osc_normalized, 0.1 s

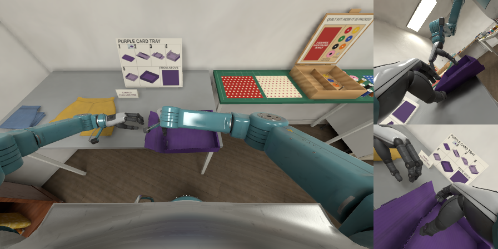R 476 117 90, 1 12 -99, 96 26 4, 85, tips 15 -3 125, 21 97 126, 4 97 126. L 479 241 88, 15 -68 -72, -16 70 -69, 36, tips 15 -21 125, 21 -72 125, 4 -72 125. Base. Head 0 55. Camera 124 0 600, 57 0 -82, 0 -100 0

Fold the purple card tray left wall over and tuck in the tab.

[0.002, -0.050, 0.007, -0.003, -0.001, 0.089, -0.77, 0.000, 0.000, 0.000, 0.000, 0.000, 0.000, 0.000, 0.000, 0.000, 0.000, 0.000, 0.000, 0.000, 0.000, 0.000, 0.24, 0.000, 0.000, 0.000, 0.000, 0.000, 0.000, 0.000, 0.000, 0.000, 0.000, 0.000, 0.000, 0.000, 0.000]
